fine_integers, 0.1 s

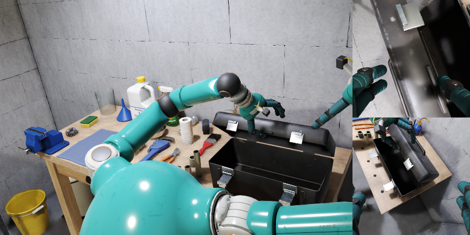R 337 -373 440, 49 48 -73, 85 -45 27, 126, tips 0 -75 146, 12 74 147, -12 74 147. L 468 -151 293, 56 -34 -76, -65 39 -65, 71, tips 0 46 146, 12 -42 147, -12 -42 147. Camera -479 -508 813, 71 56 -42, 57 -81 -12
33666,-37278,43978,-23278,-15675,-10887,12610,0,-7487,14559,1151,7361,14675,-1152,7361,14675,46762,-15112,29328,-13107,23160,-8626,7103,0,4579,14555,1151,-4234,14672,-1152,-4234,14672

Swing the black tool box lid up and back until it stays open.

33676,-37287,43974,-23277,-15674,-10886,12610,0,-7487,14560,1151,7360,14675,-1152,7360,14675,46785,-15159,29321,-13087,23156,-8642,5838,0,3779,14555,1152,-3634,14672,-1151,-3634,14672
